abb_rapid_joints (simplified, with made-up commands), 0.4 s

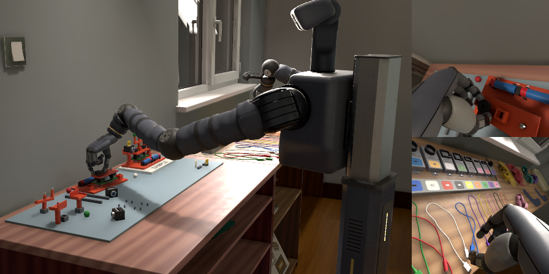R joints 64 66 -45 93 47 -92 49, 572 -498 211, -4 -8 -100, 81 -59 1, 13, tips 15 27 124, 15 66 126, 7 44 74, -10 40 66, -22 39 60. L joints 65 13 -40 49 6 -93 75, 728 279 74, -1 0 -100, -50 -87 0, 10, tips 15 -30 125, 15 -66 126, 6 -43 74, -10 -40 66, -21 -40 59. Torso joints 609. Base. Camera -587 1343 551, 61 -77 -21, -78 -62 2
T_ROB_R: MoveAbsJ [64.1,65.9,-45.3,93.1,46.6,-91.6,48.7], v10, fine, tool0;
T_ROB_R: g_MoveTo 12.5;
T_ROB_R: Set_thumb [14.8,27.4,124.5];
T_ROB_R: Set_index [15.1,66.2,125.8];
T_ROB_R: Set_middle [6.6,43.6,73.9];
T_ROB_R: Set_ring [-10.1,40.2,65.8];
T_ROB_R: Set_little [-21.5,38.7,59.8];
T_ROB_L: MoveAbsJ [64.6,12.9,-40.4,48.7,6.0,-93.0,74.8], v10, fine, tool0;
T_ROB_L: g_MoveTo 10.0;
T_ROB_L: Set_thumb [14.8,-29.6,124.8];
T_ROB_L: Set_index [14.8,-66.0,125.6];
T_ROB_L: Set_middle [6.1,-43.2,73.6];
T_ROB_L: Set_ring [-9.9,-40.1,65.6];
T_ROB_L: Set_little [-21.1,-39.5,59.1];
Set_torso [608.9];
Set_base [0.0,0.0,0.0];

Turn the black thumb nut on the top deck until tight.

T_ROB_R: g_MoveTo 12.0;
T_ROB_R: Set_thumb [14.7,27.2,124.4];
T_ROB_R: Set_index [15.1,66.4,125.8];
T_ROB_R: Set_middle [6.5,43.5,73.8];
T_ROB_R: Set_ring [-10.2,40.3,65.8];
T_ROB_R: Set_little [-21.3,38.6,59.8];
T_ROB_L: MoveAbsJ [58.9,22.9,-40.7,63.9,18.9,-81.1,50.4], v200, fine, tool0;
T_ROB_L: g_MoveTo 0.0;
T_ROB_L: Set_thumb [16.7,-41.7,121.1];
T_ROB_L: Set_index [17.1,-53.5,122.4];
T_ROB_L: Set_middle [6.1,-43.2,71.7];
T_ROB_L: Set_ring [-9.9,-40.1,63.6];
T_ROB_L: Set_little [-21.1,-39.5,57.1];
